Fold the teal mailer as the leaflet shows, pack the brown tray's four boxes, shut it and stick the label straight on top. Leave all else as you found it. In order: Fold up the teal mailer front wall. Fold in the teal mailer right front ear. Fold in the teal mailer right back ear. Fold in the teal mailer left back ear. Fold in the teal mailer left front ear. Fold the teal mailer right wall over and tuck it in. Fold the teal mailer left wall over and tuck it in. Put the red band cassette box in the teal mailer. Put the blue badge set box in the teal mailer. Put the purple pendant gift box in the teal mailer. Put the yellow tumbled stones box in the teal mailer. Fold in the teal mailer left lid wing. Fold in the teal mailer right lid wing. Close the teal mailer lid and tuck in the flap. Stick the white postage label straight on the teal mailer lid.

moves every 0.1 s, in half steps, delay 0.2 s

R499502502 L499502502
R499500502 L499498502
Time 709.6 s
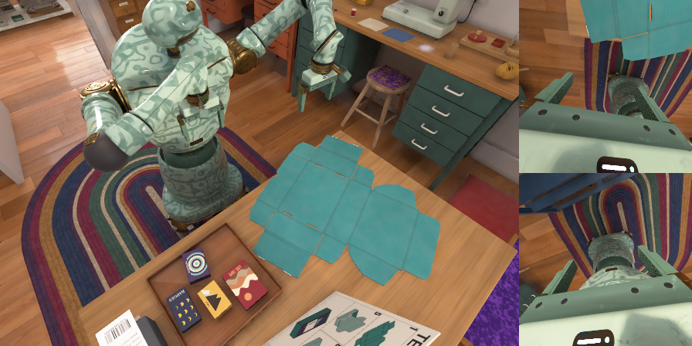C552 R456654412501600500416501445110e413616355 L545650444500600500416500446110e541593516

R497492501e489470506 L497492501e485470501
R497482501e481450510 L497482501e477448500
R497472503e477438515 L497470503e474438501
R499464504498500499500e478436517 L499464504498500499500e474434501
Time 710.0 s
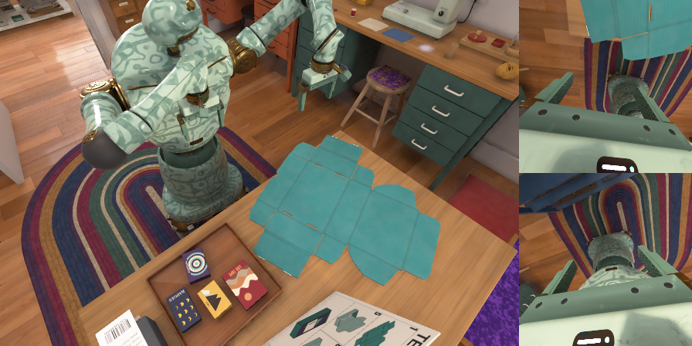C552 R456652412501600500416501445110e411611356 L545647444500600500416500446110e539588516

R499456502e476430519 L501456503e474430501
R499450502e473426520 L499448502e473428498
R497452501e475430520 L497450501e477434498
R499454502e478436519 L499456502e481438499
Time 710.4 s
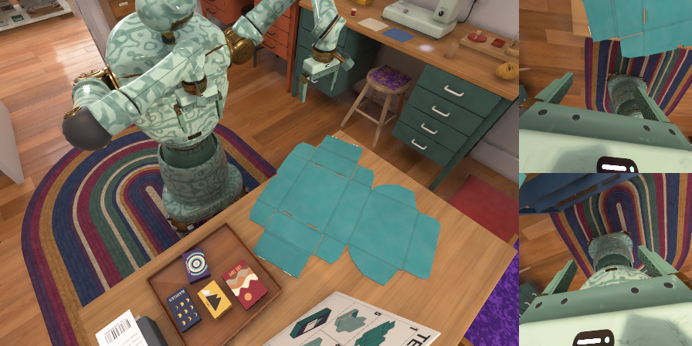C552 R455643413501600500416501445110e407598360 L545638444500600499416500446110e534574516

R499454502e480436520 L499456502e481440499
R499460502e480440518 L499458502e484444498
R500462500e481444516 L499460502e485448499
R500462500e484446515 L500462500e487448499
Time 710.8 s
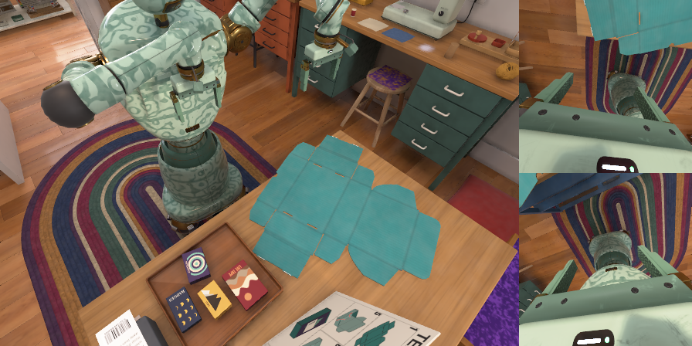C552 R455633413501600499416500445110e403586363 L545628445500600499416500446110e531562515

R499460502e483444517 L500460500e488446498
R499458502e483440517 L500458500e486446497
R499460502e483444517 L497460501e485448499
R498462499e485448516 L499464502e487452499
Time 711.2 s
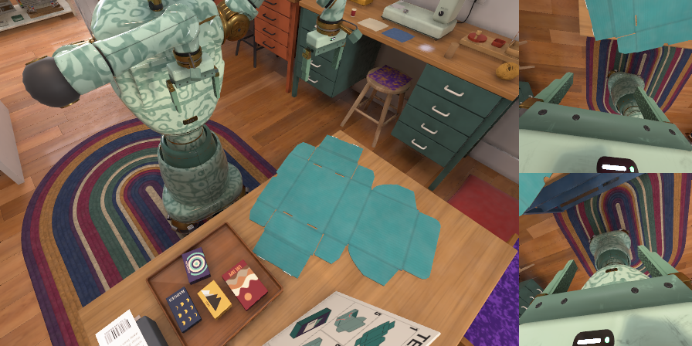C552 R455624413501600499416501445110e400575367 L545619445500600499416499446110e529552514

R500462500e486450514 L500464500e489454500
R500464500e488450515 L500464500e490454498
R499462502e487446517 L500460500e490452498
R499458502e487444517 L499458502e489450500
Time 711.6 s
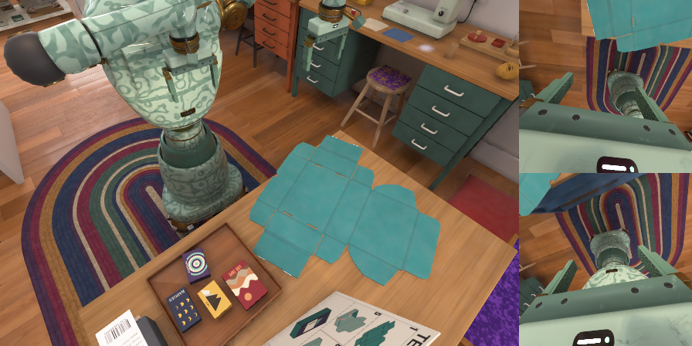C552 R455615413501600499416500445110e397566369 L545610444500600499416499446110e527543514

R499458502e487444517 L499458502e490450498
R500460500e488446515 L500460500e490452498
R500462500e488448515 L498462499e490454498
R500462500e489450513 L498464499e490454498
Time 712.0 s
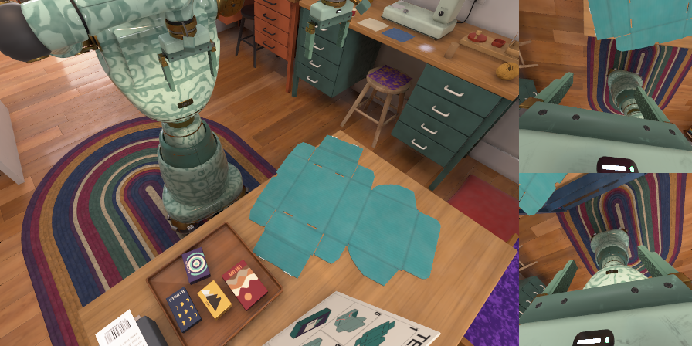C552 R455606413501600499416500445110e395555372 L545601445500600499416499446110e526533513

R500462500e489448513 L500462500e491454496
R500462500e489448513 L500462500e493454497
R500460500502500501500e491446514 L500460500501500498500e493454497
R500460500e491446514 L500460500e493454497
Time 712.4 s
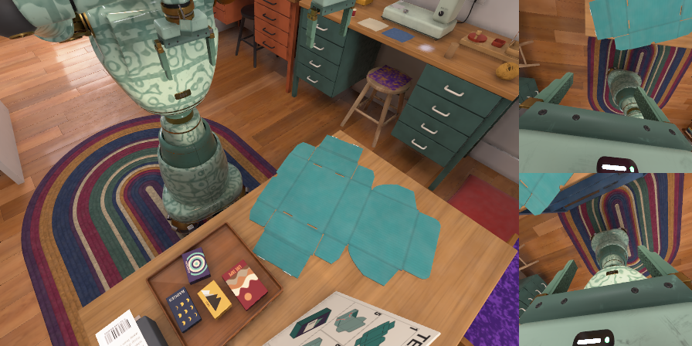C552 R456598413501600499416501445110e394546375 L545593444500600499416499446110e525524512

R498464499e491448512 L500466500e493456497
R500472500e492454510 L500472500e494458498
R500482500e495464509 L500482500e497468497
R500492500e496476505 L500490500e498480499
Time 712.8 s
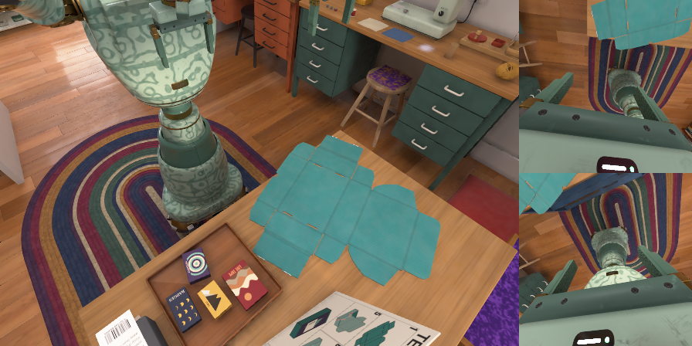C552 R456590412501600500416501445110e392536377 L545585444501600499416500446110e524515512

Re495488502 L500500500
hold
hold
L499498502500500500500
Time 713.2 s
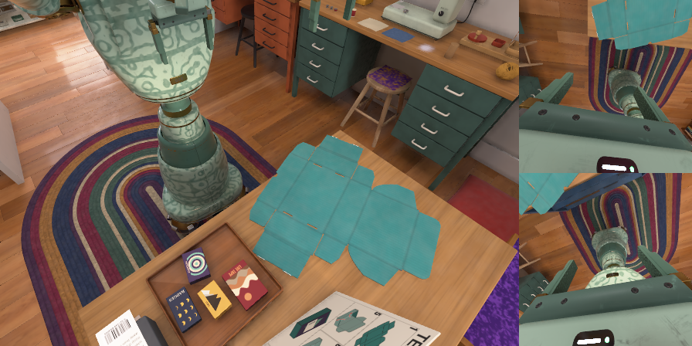C552 R456589412501600500416501445110e392534377 L545584444501600499416500446110e524514511

hold
hold
L502504505499498502500
L508506514499496502500
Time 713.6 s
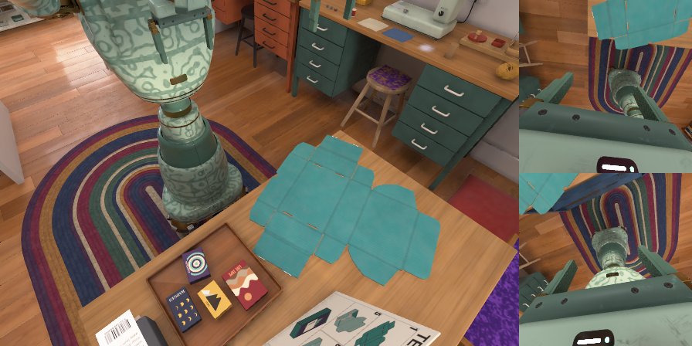C552 R456589412501600500416501445110e392534377 L545584444501600499416500446110e524513511

L517510524499494502500
L523514535497494501500
L527522542497492503500e515524544
L530528550496488505500e521532553
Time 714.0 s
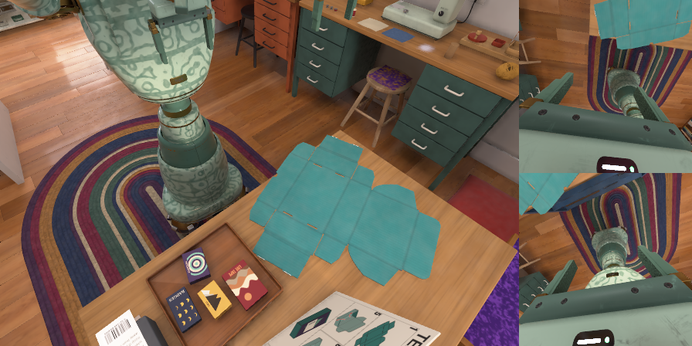C552 R456589412501600500416501445110e392534377 L549585448499600498418498443110e526515516

L530538556496488505500e521540557
L527548559497488507500e521548562
L520560561496488509500e521560564
L515572557496488511500e520570565
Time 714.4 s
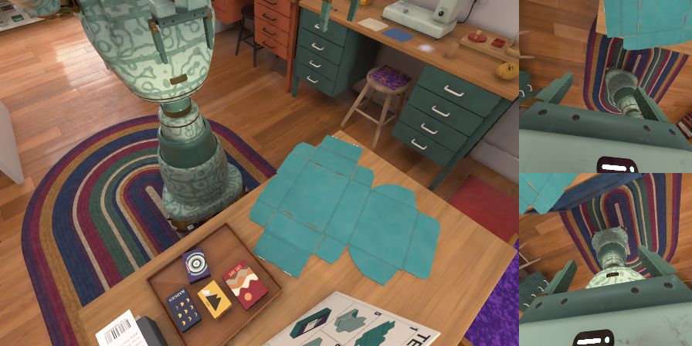C552 R456589412501600500416501445110e392534377 L555593460495600495423493436110e531525528

L502584552495490513500e519584563
L488594543494492515500e516596558
L472602528492496516500e514608548
L458606510491500518500e510616536
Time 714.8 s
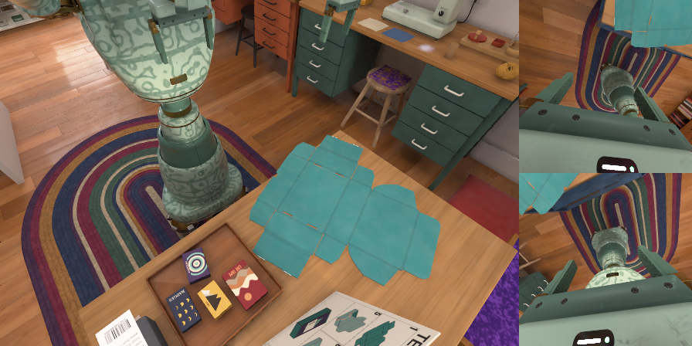C552 R456589412501600500416501445110e392534377 L556610471486598490430483431110e535544542

L441608492490504520500e504620519
L423606471488508519500e500628504
L413602452487510517500e495632490
L413598441491510514500e492628471
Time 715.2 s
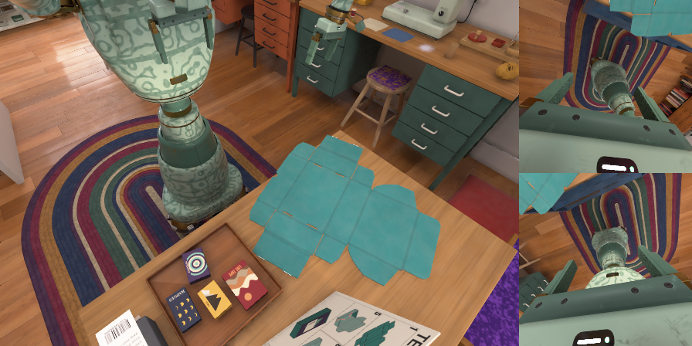C552 R456589412501600500416501445110e392534377 L544632469472594483431468435110e536571547

L425600439496504509500e486626454
L441604437505498504500
L443606431511494498500
L438596423514496492500e470596409
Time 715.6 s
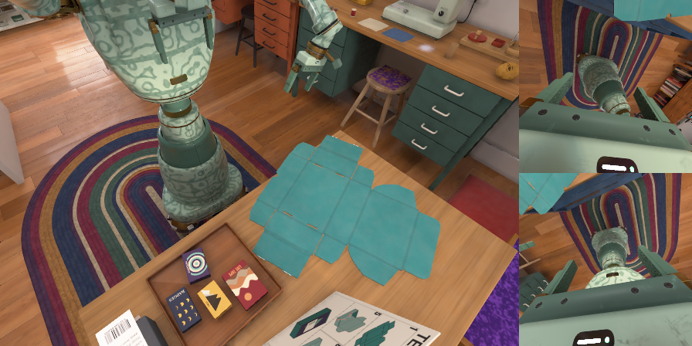C552 R456588412501600500416501445110e392534377 L529653456464592482432461438110e533600537

L430582413511500489500e465586401
L425566409508504484500e461570395
L422550406507506481500e460554393
L421532404504506478500e458540392
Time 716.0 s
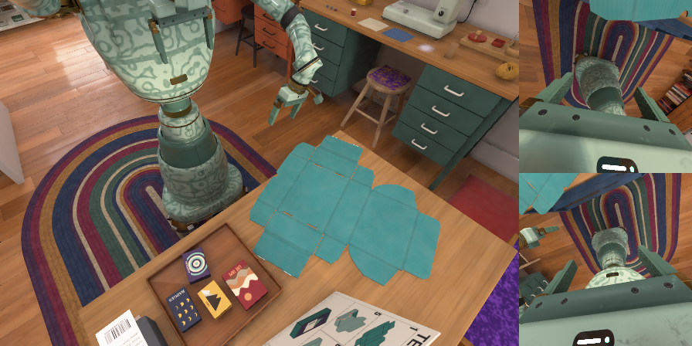C552 R456589412501600500416501445110e392534377 L515671438470595490429471435110e526619516

L422518406500506477500e456528397
L427506410497508475500e455518404
L433496417495508474500e455508410
L439488425492506476500
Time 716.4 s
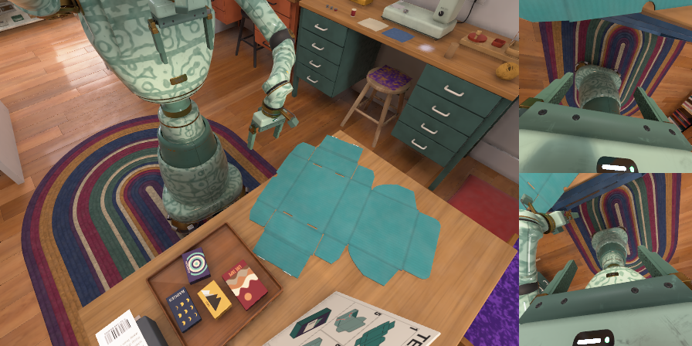C552 R456588412501600500416501445110e392534377 L499675418486599493422485439110e516626493

L445482432490506477500
L451480443491506479500
L458480452492504482500
L467482462492502486500
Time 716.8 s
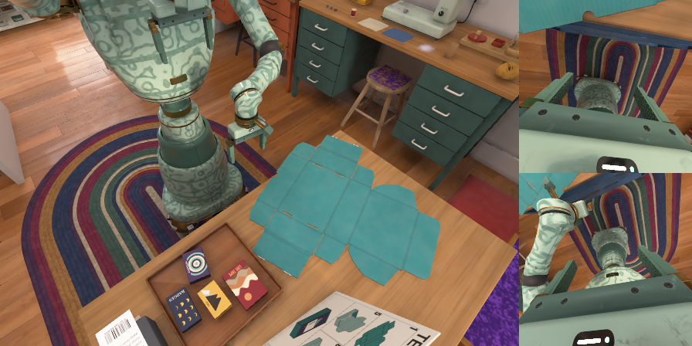C552 R456589412501600500416501445110e392534377 L487671403502599489418495444110e507626478

L477488472494502489500
L485492484
L494498493497502497500
L498502499498500499500
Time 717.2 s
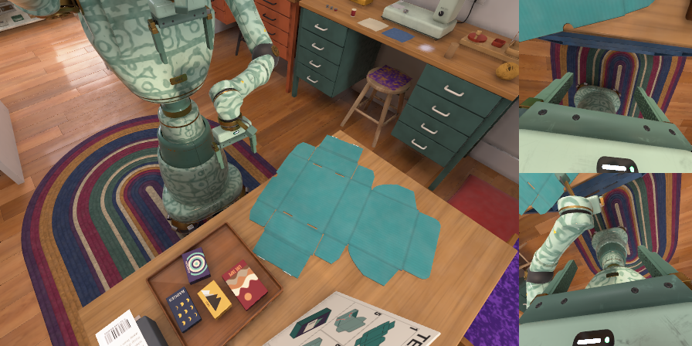C552 R456589412501600500416501445110e392534377 L482668396510598485417500445110e503625471

hold
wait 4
L500504500
hold
hold
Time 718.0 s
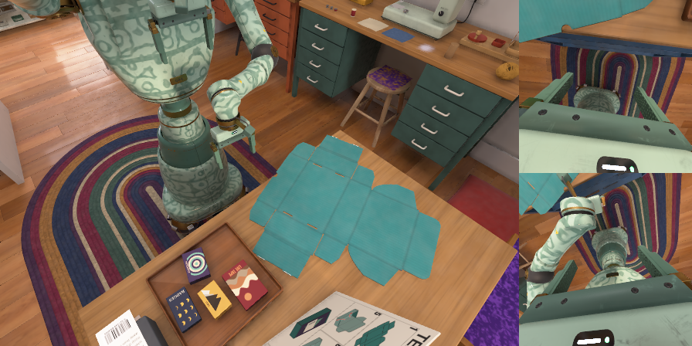C552 R456589412501600500416501445110e392534377 L482668396511598484417500445110e503625471

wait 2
R502504507504500500500
R505508515510500497500
R507512520515502495500e498510495
R510514530520502493500e494510493
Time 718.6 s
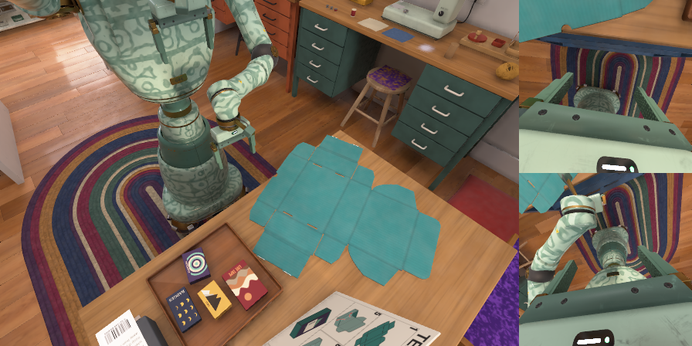C552 R456589414501600503416503445110e392535377 L482668396511598484417500445110e503625471

R513514539527502491500e494520489
R516512547534504489500e494526487
R521510553541508488500e493534485
R524504561546512486500e489538483
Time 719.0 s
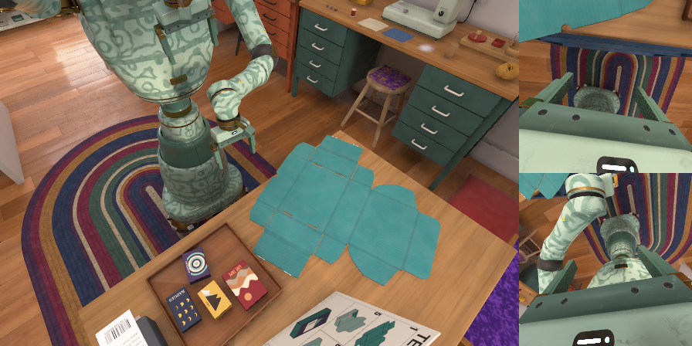C552 R459592421507597522416518449110e392540374 L482668396511598484417500445110e503625471

R526496566553514486500e490550481
R528486566559518486500e488552480
R533472564564524488500e487556484
R538460557570530490500e481568482
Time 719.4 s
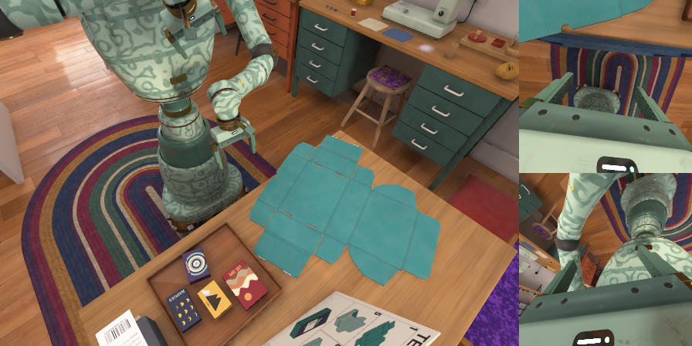C552 R464590434520582554414541469110e390550371 L481668396511598484417500445110e503625471

R543448544576536491500e480570486
R546442526581542495500e475574488
R551432500586546499500e473574492
R555436474590550505500e470578495
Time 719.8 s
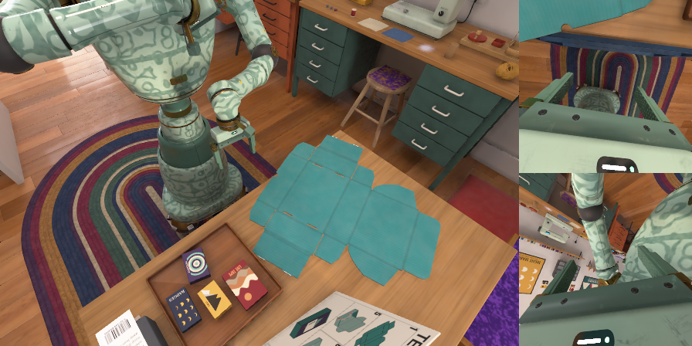C552 R473580444540544580415550516110e386565368 L482668396511598484417500445110e503625471

R557446445593556510500e466582500
R556460414594560517500e464580505
R552484387595564521500
R543516365594566528500
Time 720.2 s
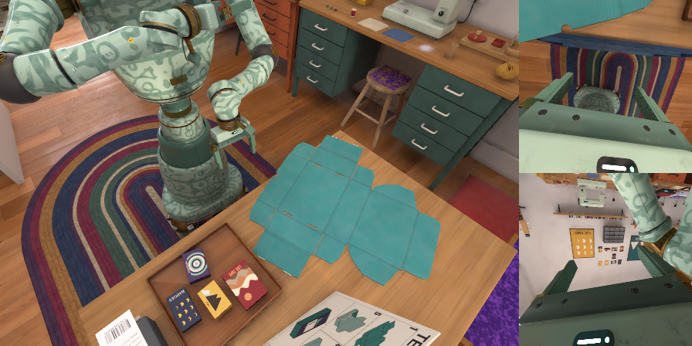C552 R485568433570497571430514570110e380581367 L482668396511598484417500445110e503625471

R529554351595566532500
R512592346595568538500e450574526
R493630350591568543500
R470664365587566548500
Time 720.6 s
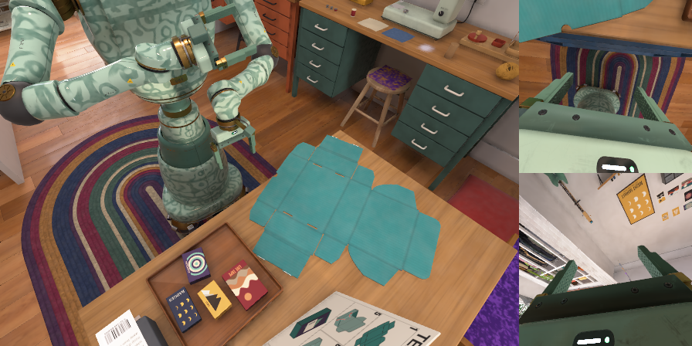C552 R492578403596484522473447580110e370598372 L482668396511598484417500445110e503625471

R445686387583566553500e449556534
R421700414581564557500e450550535
R404706448581560557500e455540534
R393698483581558557500e463532531
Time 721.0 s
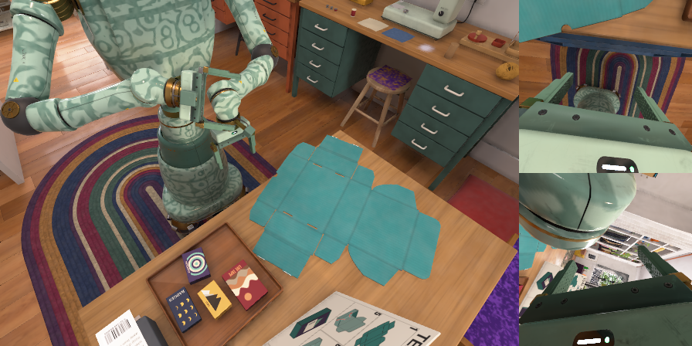C552 R481615379595523477530411534110e359611379 L482668396511598484417500445110e503625471

R392680519580554554500e477526526
R399656556576552553500e495522518
R415622583569546548500e513516511
R432588598560540544500e526512506 L500502500
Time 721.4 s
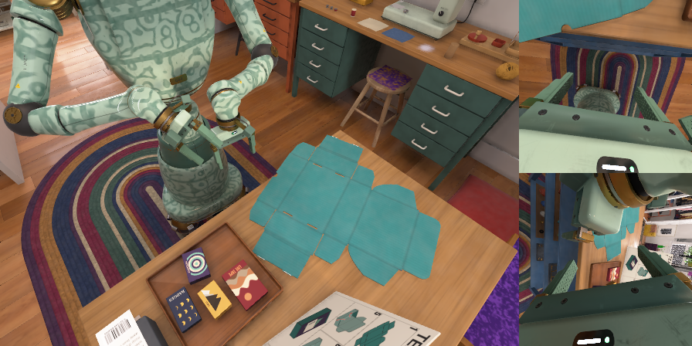C552 R459652381565571472563430467110e353618385 L481668396511598484417500445110e503625471

R444562601549534540500e534508500
R451544595540528537500e537504497
R454530587530522535500e538502495
R456522577524520533500e538500495
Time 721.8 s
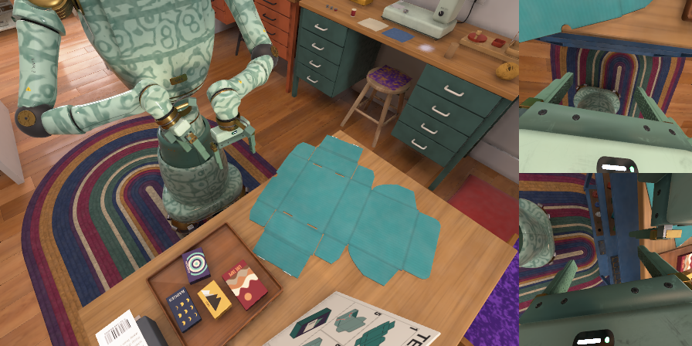C552 R447666401536593489564467431110e358620387 L481668396511598484417500445110e503625471

R460516566518516531500
R463510557513514528500
R465506547508510524500
R469504537505508519500
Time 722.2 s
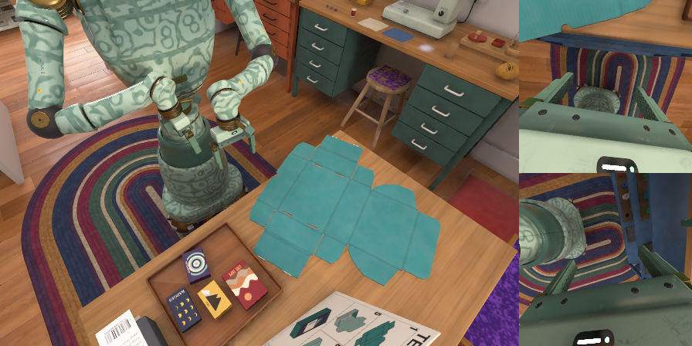C552 R438669415515599498559490420110e364621387 L481668396511598484417500445110e503625471

R475504527502506516500
R481504521501504513500
R485502516501504509500e513498499
R489502511502502507500e509498499
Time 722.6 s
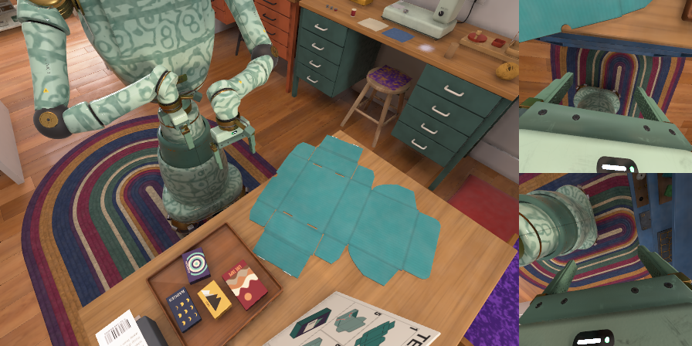C552 R432669421503600500556498417110e368621386 L481668396511598484417500445110e503625471

hold
hold
hold
hold
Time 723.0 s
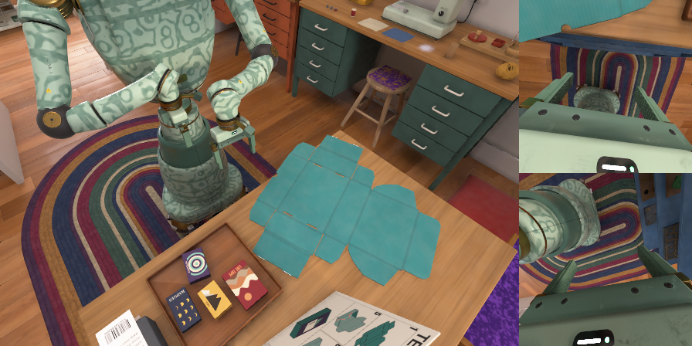C552 R431669423500600500555500417110e368621387 L481668396511598484417500445110e503625471

hold
R500506500
hold
hold
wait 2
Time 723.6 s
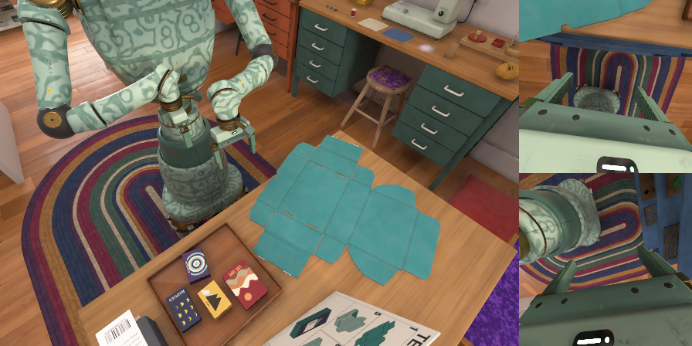C552 R431669423500600500555500417110e368622387 L481668396511598484417500445110e503625471

B503500502
B506499505
B508498508
B511498511
B514498513
B517497515
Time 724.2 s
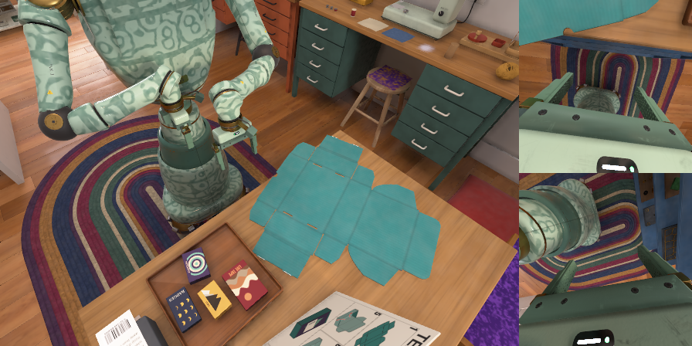C552 R433669420500600500557500418110e372622383 L484668395511598484418500443110e504625470

B519496517
B521496520
B523496522
B526496524
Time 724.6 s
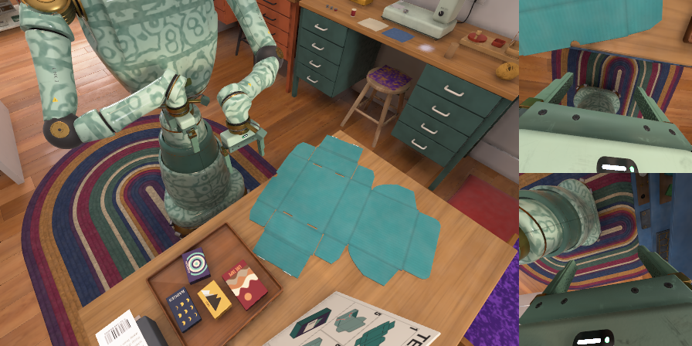C552 R439669415500600500560500420110e380622374 L491668391512598485420500440110e508625468

B527495525
B529495526
B530495527
B531495528
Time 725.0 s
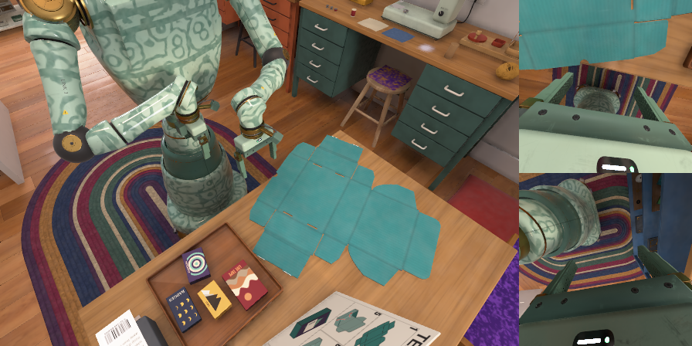C552 R449669407500600500566500425110e393622362 L502668387513598486425500434110e514625464

B531495529
B532495530
B532495530
B532495529
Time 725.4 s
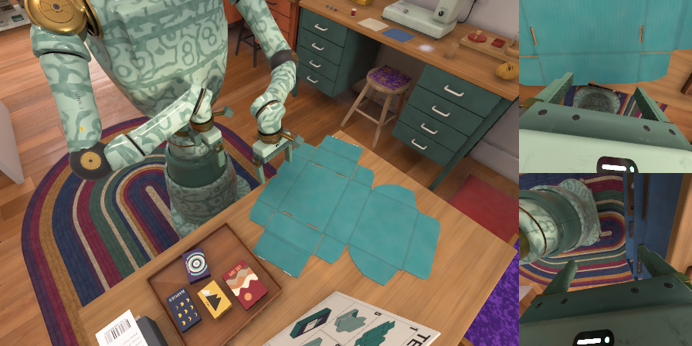C552 R461669399500600500572500431110e410622349 L516668384514598487431500428110e521625461

B531495528
B530495528
B529495527
B528495526
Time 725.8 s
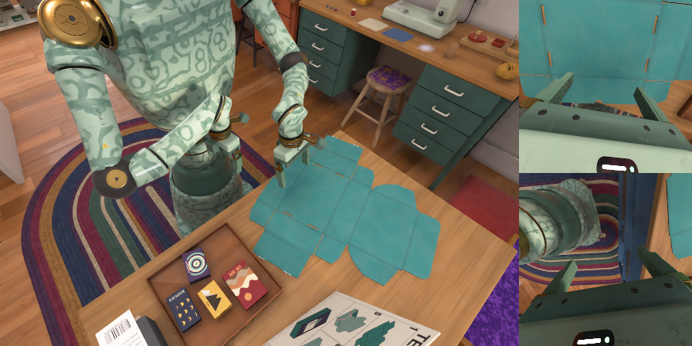C552 R474669391500600500578500437110e427622337 L530668381515598488437500422110e529625459

B527495525
B525496523
B523496521
R499502502 B521496519
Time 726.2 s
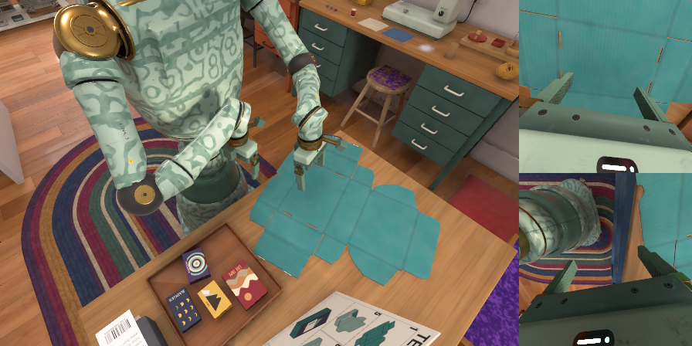C552 R486669385500600500582500443110e443622328 L543668379516598489443500418110e535625457

B519497517
B516498515
B513498512
B510498510
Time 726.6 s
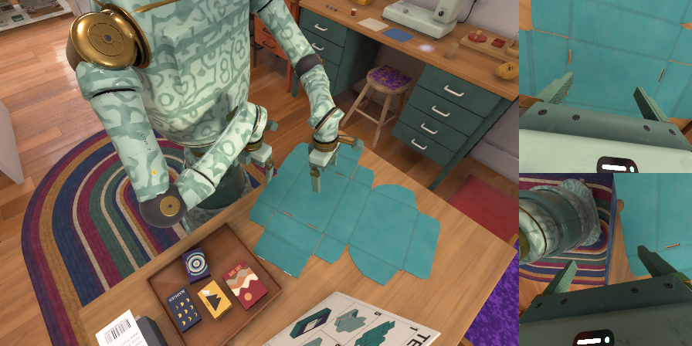C552 R495669382500600500585500448110e454622323 L552668379516598490448500415110e540625456

B507498507
B505499504
hold
hold
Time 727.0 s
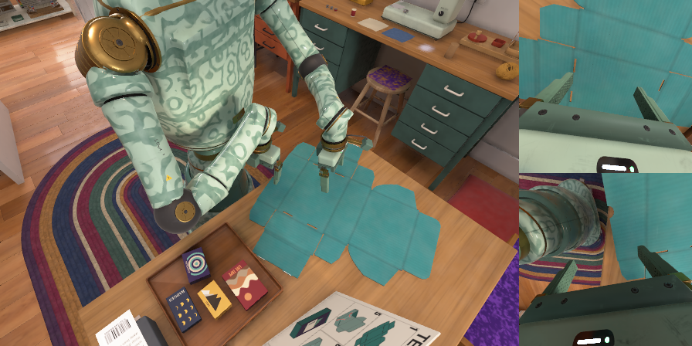C552 R499669380500600500587500450110e459622321 L556668379517598490450500414110e542625456

hold
hold
hold
R500506500500500500460 L500508500
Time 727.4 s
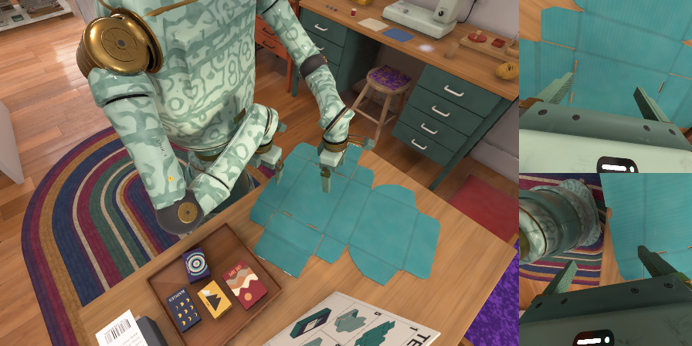C552 R500669380500600500587500450110e459622321 L557668379517598490450500413110e542625456

R499516497500500500460 L503540499
R500530496500500500460 L503572499500502500500
R501536496500502500460 L503572499
R501538496500502500460 L503552499
